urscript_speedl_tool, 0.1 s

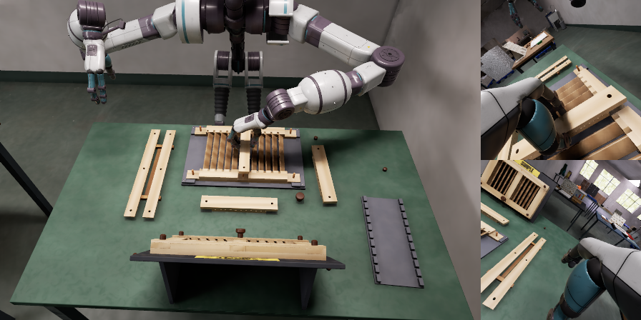R -499 776 1013, 0 100 0, -4 0 -100, 119, tips 21 -14 152, 30 130 154, 6 130 155. L 16 978 913, -2 100 -2, 100 2 -4, 34, tips 21 -30 153, 34 -84 154, 10 -85 154. Base. Camera 1055, 0 76 65, 100 0 0

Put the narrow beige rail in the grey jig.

speedl(in_tool([0.000, 0.000, 0.000, 0.00, 0.00, 0.00]), a=5) # right
rq_move(0) # right
set_thumb([0.000, 0.000, 0.000]) # right
set_index([0.000, 0.000, 0.000]) # right
set_middle([0.000, 0.000, 0.000]) # right
speedl(in_tool([0.004, -0.012, 0.018, 0.00, 0.00, 0.00]), a=5) # left
rq_move(213) # left
set_thumb([0.000, 0.000, 0.000]) # left
set_index([0.000, 0.000, 0.000]) # left
set_middle([0.000, 0.000, 0.000]) # left
set_base([0.000, 0.000, 0.00])
